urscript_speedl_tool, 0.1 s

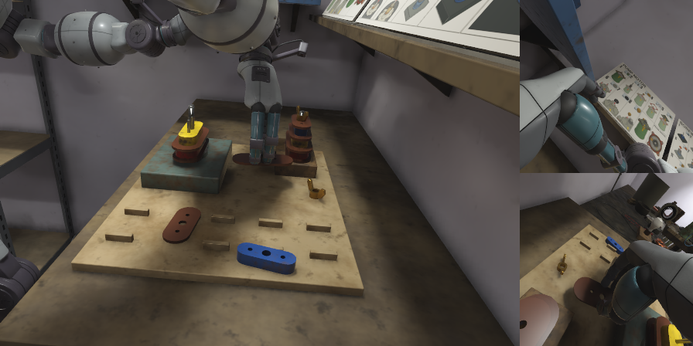R 24 261 647, 1 100 -2, 3 -2 -100, 29, tips 21 35 152, 30 82 153, 6 87 154. L -74 28 921, 70 -8 -71, -65 34 -68, 119, tips 21 13 152, 30 -130 154, 6 -130 154. Camera 350, 3 43 90, 100 -7 0

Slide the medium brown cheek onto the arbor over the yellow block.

speedl(in_tool([-0.058, -0.021, -0.081, 0.01, 0.02, -0.67]), a=5) # right
rq_move(225) # right
set_thumb([0.000, 0.000, 0.000]) # right
set_index([0.000, 0.000, 0.000]) # right
set_middle([0.000, 0.000, 0.000]) # right
speedl(in_tool([0.000, 0.000, 0.000, 0.00, 0.00, 0.00]), a=5) # left
rq_move(0) # left
set_thumb([0.000, 0.000, 0.000]) # left
set_index([0.000, 0.000, 0.000]) # left
set_middle([0.000, 0.000, 0.000]) # left
